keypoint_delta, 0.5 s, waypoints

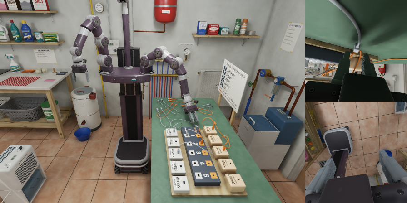R -553 505 1249, 0 100 0, -100 0 0, 94. L 344 779 1100, 28 66 -69, 93 0 37, 27. Base. Camera 823, 1 48 88, 100 -1 0

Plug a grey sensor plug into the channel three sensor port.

R500500499 L508522481499498499498498500 B500500500
